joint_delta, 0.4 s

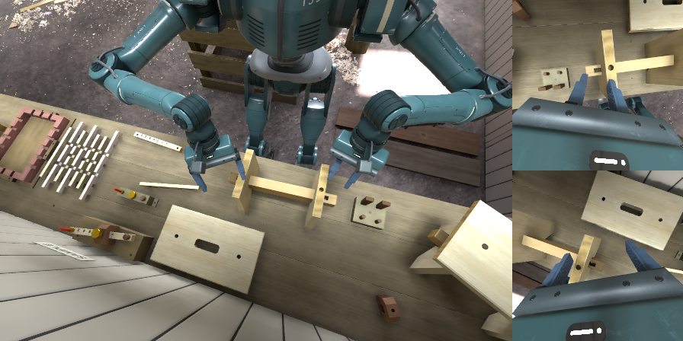R joints 76 39 -74 113 -114 82 43, 486 -91 245, 38 21 -90, 48 -88 0, 97. L joints 51 57 -45 130 -115 92 39, 423 205 241, 38 -15 -91, -37 -93 0, 36. Torso joints 435. Base. Camera 637 88 826, -31 -16 -94, -22 97 -9

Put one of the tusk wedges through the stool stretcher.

R499521518386607441191500 L426605526458592356222500 B500500500
